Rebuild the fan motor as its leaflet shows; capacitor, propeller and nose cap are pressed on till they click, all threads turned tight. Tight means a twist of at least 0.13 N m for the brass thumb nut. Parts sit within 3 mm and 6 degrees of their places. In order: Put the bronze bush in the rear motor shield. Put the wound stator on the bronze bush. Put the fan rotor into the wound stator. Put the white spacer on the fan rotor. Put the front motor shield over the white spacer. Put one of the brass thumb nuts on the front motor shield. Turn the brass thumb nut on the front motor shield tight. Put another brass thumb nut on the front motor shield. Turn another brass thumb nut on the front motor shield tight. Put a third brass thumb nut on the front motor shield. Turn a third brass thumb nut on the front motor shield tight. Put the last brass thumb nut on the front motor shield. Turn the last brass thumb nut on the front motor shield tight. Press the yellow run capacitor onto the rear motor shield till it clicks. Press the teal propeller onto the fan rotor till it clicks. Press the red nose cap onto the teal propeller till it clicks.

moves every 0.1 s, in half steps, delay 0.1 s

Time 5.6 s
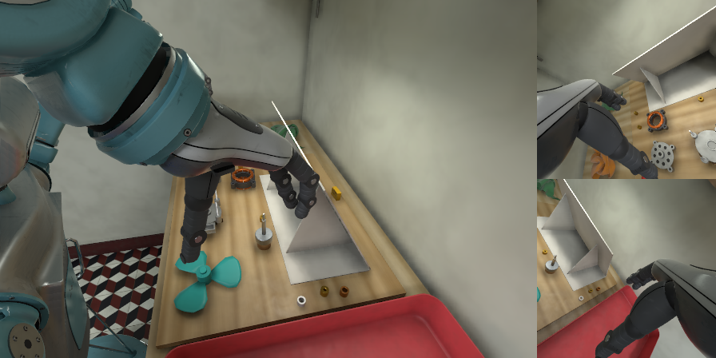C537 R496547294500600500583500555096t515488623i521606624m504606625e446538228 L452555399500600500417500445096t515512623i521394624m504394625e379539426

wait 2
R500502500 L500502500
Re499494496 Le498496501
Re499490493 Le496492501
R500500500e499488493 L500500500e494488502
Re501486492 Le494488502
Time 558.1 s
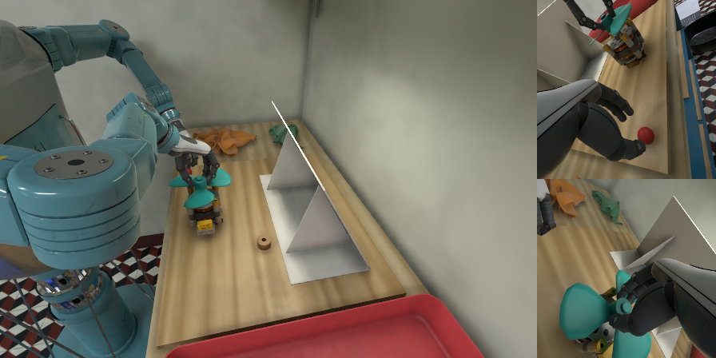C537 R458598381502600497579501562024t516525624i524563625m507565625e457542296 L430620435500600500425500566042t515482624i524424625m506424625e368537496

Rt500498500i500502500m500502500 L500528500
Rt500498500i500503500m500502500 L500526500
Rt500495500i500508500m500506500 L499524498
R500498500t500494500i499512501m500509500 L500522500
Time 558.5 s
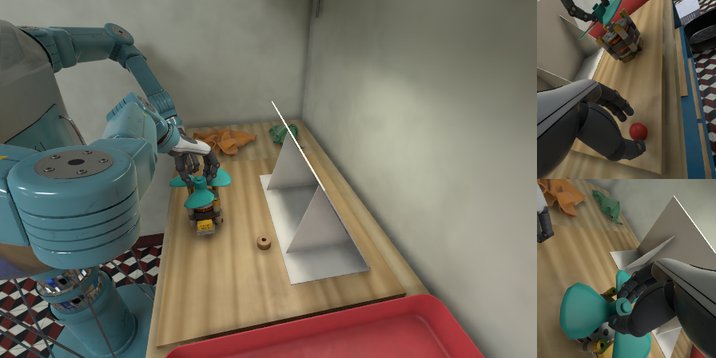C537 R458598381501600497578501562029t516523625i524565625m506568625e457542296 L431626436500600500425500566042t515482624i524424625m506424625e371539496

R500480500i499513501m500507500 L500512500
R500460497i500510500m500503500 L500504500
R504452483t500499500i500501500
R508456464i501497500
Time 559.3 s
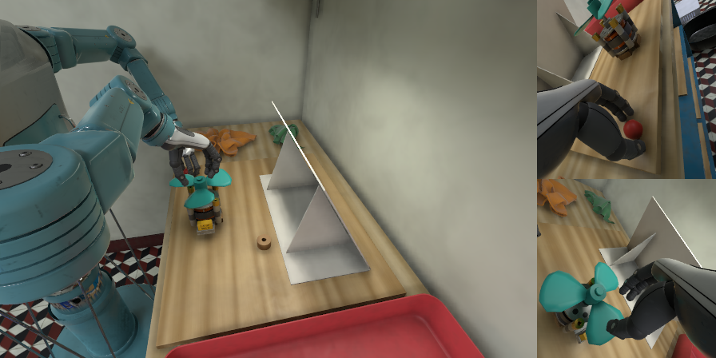C537 R462588365502600497579500561044t515517625i524576626m507576625e453535275 L431629435500600500425500566042t515482624i524424625m506424625e372541495

R524504397501504502500e442500391
R524504397e435498401
R526506395e427494407
R527504397500502500500
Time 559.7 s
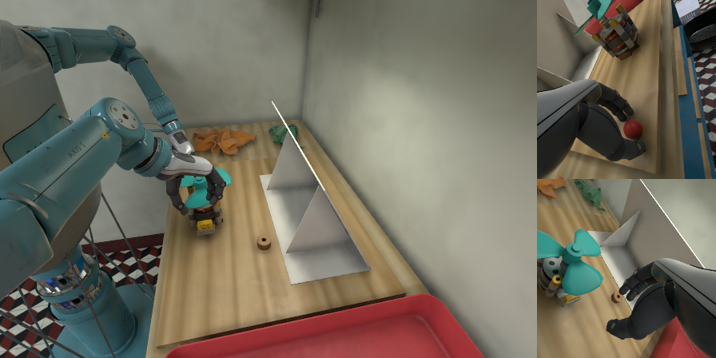C537 R466589345501600499580500560044t515517625i524576626m507576625e443535258 L431629435500600500425500566042t515482624i524424625m506424625e372541495

R525504398501504502500
R525504398
R525504398
R524504402500502500500
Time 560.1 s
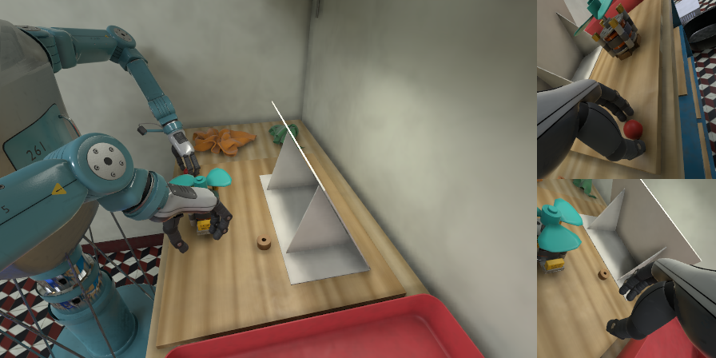C537 R472589323500600499581500558044t515517625i524576626m507576625e425534241 L431629435500600500425500566042t515482624i524424625m506424625e372541495

R521504418500504500500
R515502442
R508500469
R502500490500500500500
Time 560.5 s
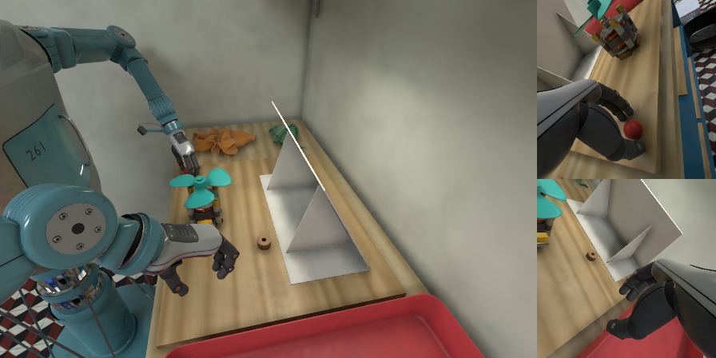C537 R476590306500600500582500557044t515517625i524576626m507576625e413534234 L431629435500600500425500566042t515482624i524424625m506424625e372541495

hold
hold
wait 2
R501500502
Li500499500
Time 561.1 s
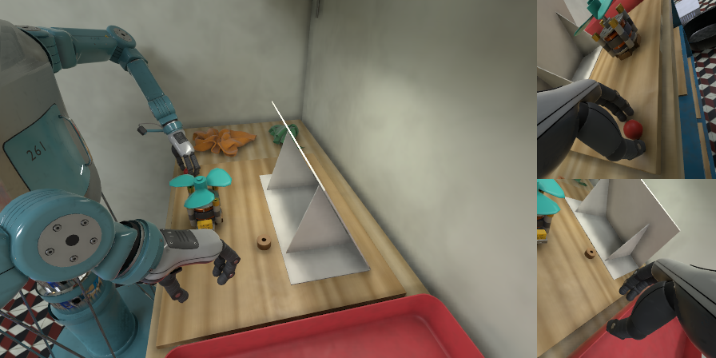C537 R476590304500600500582500557044t515517625i524576626m507576625e412534234 L431629435500600500425500566042t515482624i524424625m506424625e372541495

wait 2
Lt500495500i500505500m500504500
hold
Lm500504500
Lt500497500i500505500m500504500
